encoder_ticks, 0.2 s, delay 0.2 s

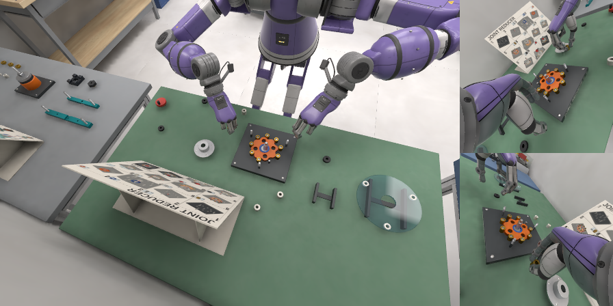R joints 77 45 -54 121 57 -70 18, 475 -71 76, 2 3 -100, 71 71 3, 6, tips 15 35 123, 23 54 125, 6 58 126, -10 42 56. L joints 136 74 -119 137 60 -49 44, 417 182 102, 0 0 -100, -87 50 0, 51, tips 15 -14 124, 24 -79 125, 6 -80 125, -10 -40 66. Torso joints 419. Base. Camera 876 135 696, -42 -24 -88, -36 93 -8
2920,2563,1435,3421,2696,1252,2258,6,15,35,123,23,54,125,6,58,126,-10,42,56,3591,2885,696,3608,2732,1489,2552,51,15,-14,124,24,-79,125,6,-80,125,-10,-40,66,419,0,0,2048

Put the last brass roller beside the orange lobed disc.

2995,2359,1373,3283,2611,1215,2309,0,16,50,118,22,48,123,6,47,121,-10,43,56,3591,2886,696,3608,2733,1490,2551,51,15,-14,124,24,-79,125,6,-80,125,-10,-40,66,419,0,0,2048
